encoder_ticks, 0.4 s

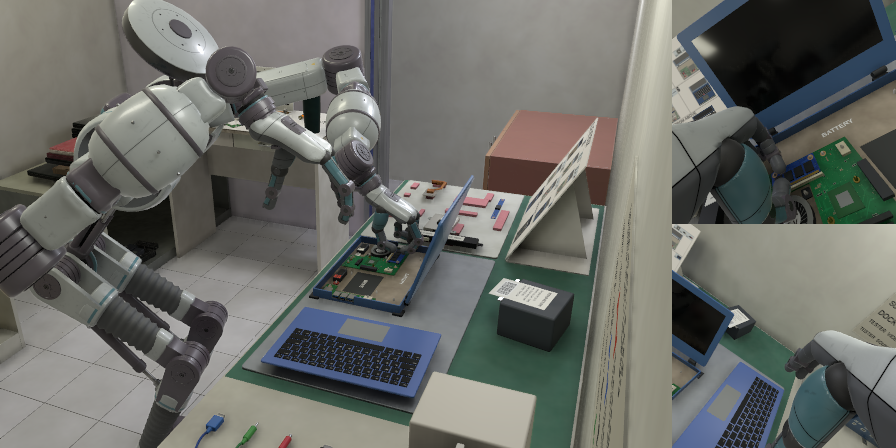R joints 138 92 -64 118 -97 94 -143, 560 -536 311, 1 0 -100, 97 -25 1, 119, tips 21 -14 152, 30 130 154, 6 130 155. L joints 140 21 -110 112 53 -64 92, 721 -130 19, 6 -6 -100, -97 24 -8, 0, tips 24 -44 133, 27 -73 136, 9 -56 79. Torso joints 280. Base. Camera 718 -1581 754, -9 91 -41, 100 10 -1
3614,3095,1317,3392,947,3117,425,119,21,-14,152,30,130,154,6,130,155,3641,2284,799,3321,2649,1319,3096,0,24,-44,133,27,-73,136,9,-56,79,280,0,0,2048

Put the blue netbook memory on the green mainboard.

3614,3095,1317,3392,947,3117,425,119,21,-14,152,30,130,154,6,130,155,3640,2284,799,3321,2648,1319,3097,6,24,-39,133,27,-76,135,9,-56,79,280,0,0,2048
